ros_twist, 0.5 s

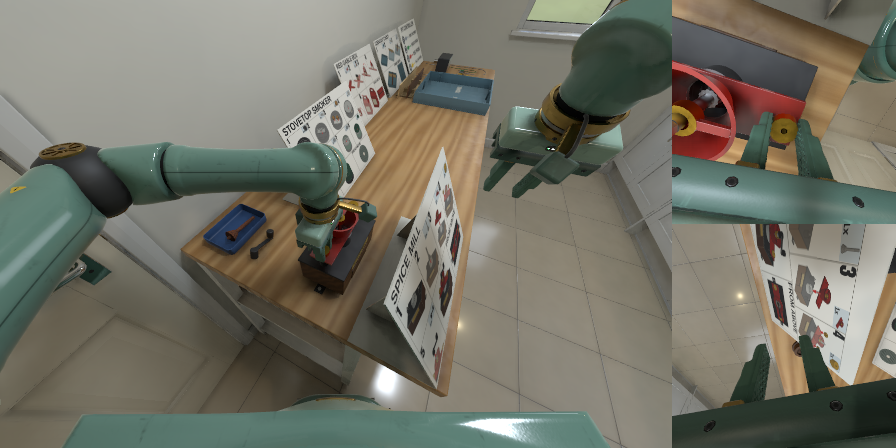R 416 -279 1170, 26 -10 -96, 38 92 0, 32. L 406 24 999, -1 -1 -100, -92 38 0, 25. Base. Head 0 49. Camera 131 -1 1408, 65 0 -76, 0 -100 0

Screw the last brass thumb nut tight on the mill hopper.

right_twist: {linear: {x: 0.000, y: 0.000, z: 0.000}, angular: {x: 0.00, y: 0.00, z: 0.00}}
right_gripper: {position: 0.032}
left_twist: {linear: {x: -0.002, y: -0.002, z: 0.000}, angular: {x: 0.02, y: -0.03, z: -2.10}}
left_gripper: {position: 0.000}
cmd_vel: {linear: {x: 0.000, y: 0.000}, angular: {z: 0.000}}
head: {pan: 0.00, tilt: 0.00}
